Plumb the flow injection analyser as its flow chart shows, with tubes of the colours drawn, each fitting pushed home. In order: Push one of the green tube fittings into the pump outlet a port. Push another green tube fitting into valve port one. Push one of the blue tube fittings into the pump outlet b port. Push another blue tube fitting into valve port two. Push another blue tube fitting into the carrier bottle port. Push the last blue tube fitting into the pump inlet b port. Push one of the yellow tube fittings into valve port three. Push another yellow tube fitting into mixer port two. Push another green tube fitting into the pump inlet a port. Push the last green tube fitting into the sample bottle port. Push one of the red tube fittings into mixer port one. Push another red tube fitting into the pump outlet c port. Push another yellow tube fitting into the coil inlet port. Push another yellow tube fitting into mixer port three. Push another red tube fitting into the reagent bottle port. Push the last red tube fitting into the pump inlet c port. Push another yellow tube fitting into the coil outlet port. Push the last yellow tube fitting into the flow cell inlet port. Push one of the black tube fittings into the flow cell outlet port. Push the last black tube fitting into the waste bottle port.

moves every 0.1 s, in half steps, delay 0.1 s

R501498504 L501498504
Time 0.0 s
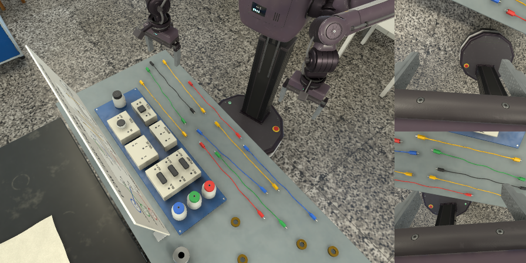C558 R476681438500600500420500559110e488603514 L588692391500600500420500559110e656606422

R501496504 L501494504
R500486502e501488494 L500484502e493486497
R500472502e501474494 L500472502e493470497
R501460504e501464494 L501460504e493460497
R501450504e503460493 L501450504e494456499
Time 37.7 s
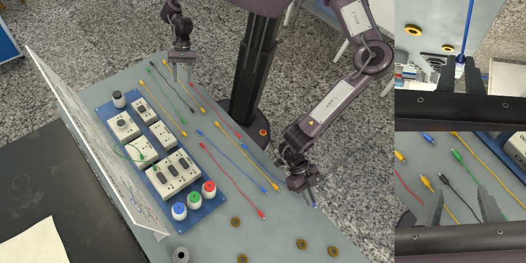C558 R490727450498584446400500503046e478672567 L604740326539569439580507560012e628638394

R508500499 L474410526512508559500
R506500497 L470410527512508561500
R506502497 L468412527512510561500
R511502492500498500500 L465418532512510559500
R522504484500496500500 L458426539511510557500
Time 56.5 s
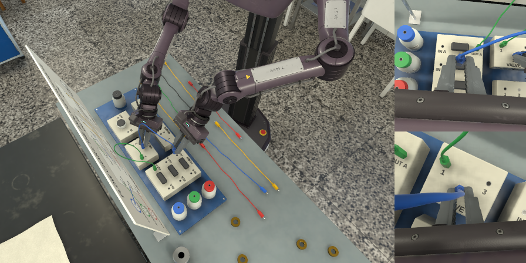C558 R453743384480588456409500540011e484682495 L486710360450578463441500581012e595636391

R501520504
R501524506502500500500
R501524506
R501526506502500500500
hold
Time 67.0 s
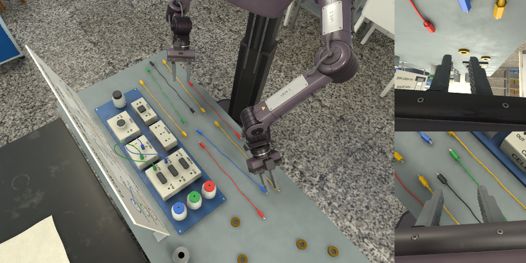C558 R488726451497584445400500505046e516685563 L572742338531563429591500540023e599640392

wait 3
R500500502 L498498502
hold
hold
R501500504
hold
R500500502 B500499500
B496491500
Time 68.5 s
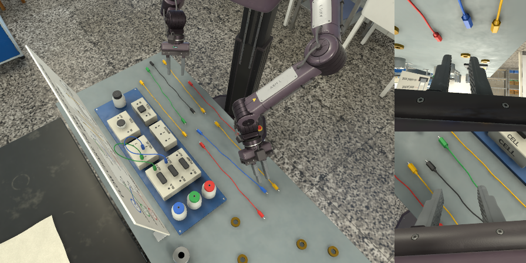C558 R481727463497584445400500505046e509684575 L564742349531563429592500540023e592640402

hold
hold
hold
L495494509
hold
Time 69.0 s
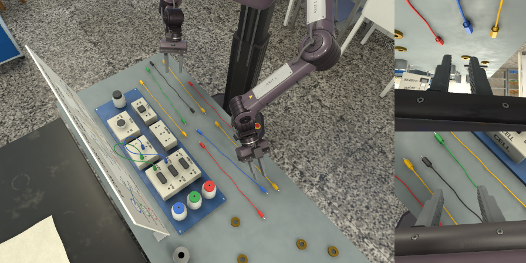C558 R480727463497584446400500505046e508685576 L563743350531564430591500540023e590640405

hold
hold
hold
hold
L509514492500490500500
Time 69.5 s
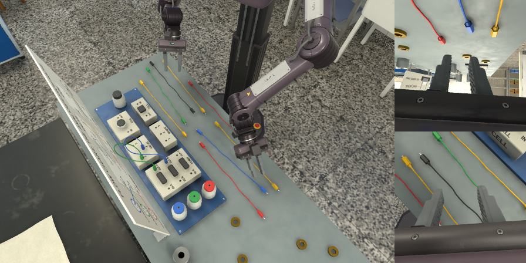C558 R479727465497584445400500505046e508685577 L562742352531563429592500540023e590640405

L514526488500478500500
L518536485500470500500
R499500504 L521540480500466500500
L519540483500468500500
L518534487498474500500
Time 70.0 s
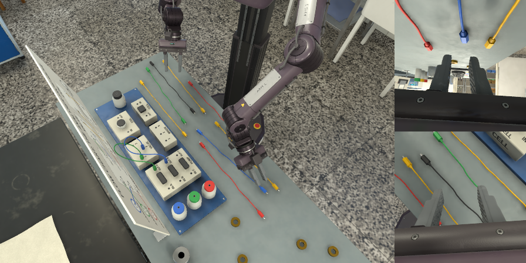C558 R479727465497584445400500505046e508684577 L565749348543563436583500556023e581650410

L515530492498484500500
L511526494
L508520497
L506514499
hold
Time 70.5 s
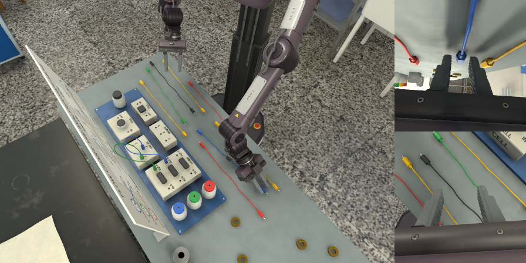C558 R479727465497584445400500505046e508684577 L569759344553563443573500569023e571661420

hold
hold
L502500502500500500477
hold
hold
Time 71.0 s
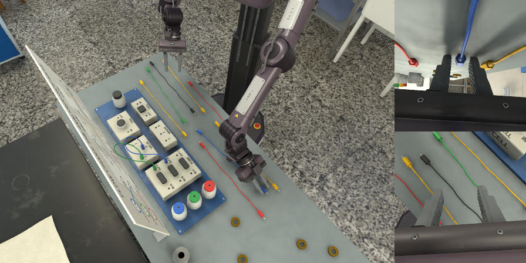C558 R479727465497584445400500505046e508684577 L569760344553563443573500569024e570662421

hold
hold
hold
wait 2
L492476511
L483448521500500502500
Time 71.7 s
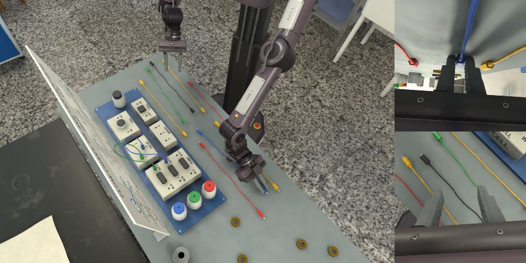C558 R479727465497584445400500505046e508685577 L569760344554563443573500569013e570662421

L478422526501500504500
L475410530502502510500
L476416526503504522500
L479428520508506535500
L481432517509508543500e609426470
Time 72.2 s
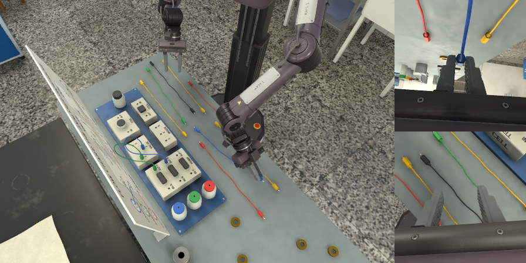C558 R479727465497584445400500505046e508684577 L562741350546568443574506567013e584644407

L477424518508510551500e625426486
L473416523509510557500e638434504
L469412523510512559500
L466414526510512559500
L462422528510512561500
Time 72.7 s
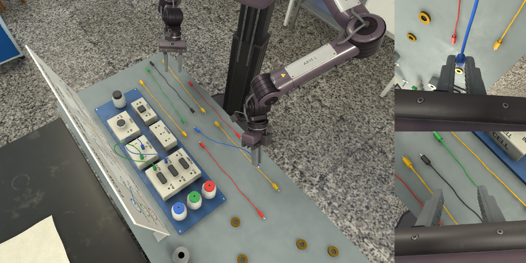C558 R479727465497584445400500505046e508684577 L556723355508584447571532563013e619627405

L451430538510512559500
L434434555508512551500
R503502495 L416440570507510543500
R514508475500498500500 L405454578506508539500
R527514451 L402466583506508539500e496508499
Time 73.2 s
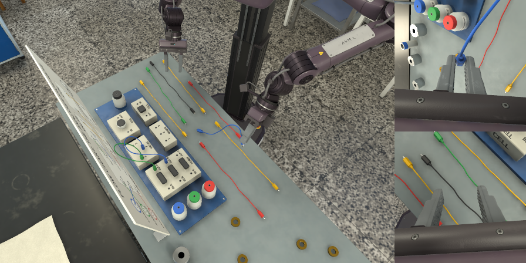C558 R480727464497584445400500505046e507685576 L540703368457579457551561560013e640624415

R541518427500496500500 L402472585506508538500e486506490
R551522413500494500500 L406472584504506538500
R556524408500494500500 L406472584504506538500
R556524410500494500500 L412468581505508534500
R551520417 L428454566504508528500
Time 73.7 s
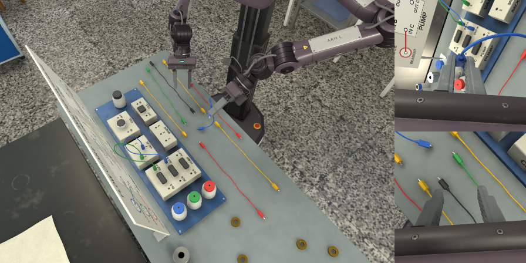C558 R490732446499584446400500502046e499691562 L516696388431563464533572561013e636627413

R545518426498496500500 L449440547503504522500
R539514439498496500500 L474434528e491484493
R533510450 L492438511
R524508462500498500500 L500448502
R516506475 L501464504
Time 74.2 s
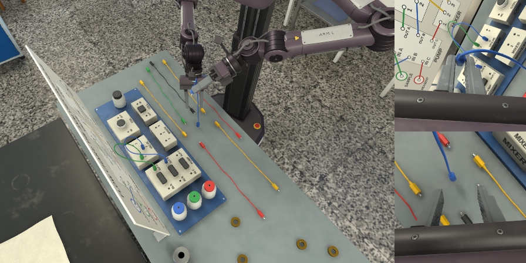C558 R503738424501584446400500498046e494694544 L502680400419550468522575562013e632627411

R507502491 L500482502
hold
L499498504
hold
R500498502
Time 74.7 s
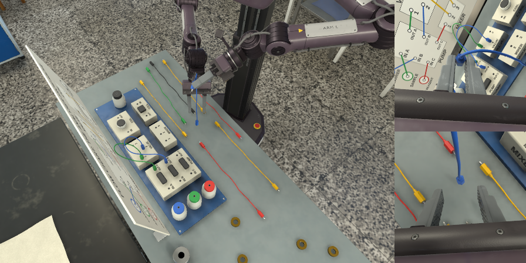C558 R505739420501584446400500497046e494694540 L502676400419550469522575562013e633625411

hold
L498500502
L499500504
hold
hold
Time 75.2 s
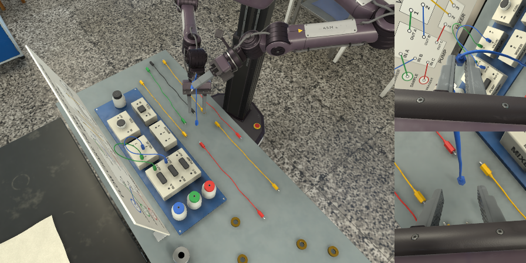C558 R505739420501584446400500497046e494694540 L502676400419550469522575562013e633625411

hold
hold
hold
R499516492
R497534482
R495538481
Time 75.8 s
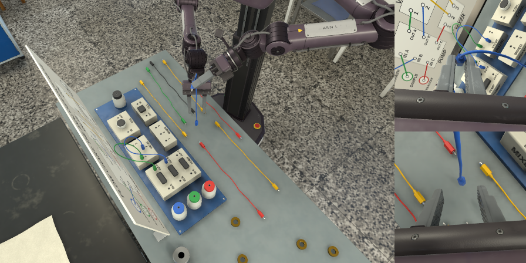C558 R505740419501584446400500497046e494694539 L502676401419550469522575562013e633625411

R495536483500500500460
R498528486498500500460
R498520490498500500460
R499510496500500500460
hold
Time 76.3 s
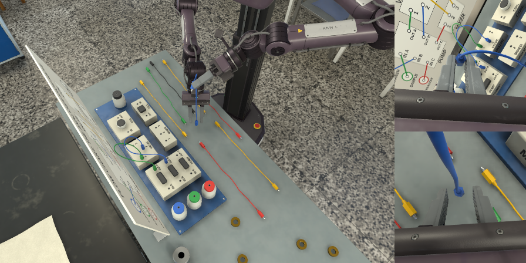C558 R504749414501584446400500497026e494694534 L502676400419550469522575563013e633625411

hold
hold
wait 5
R497498505
hold
hold
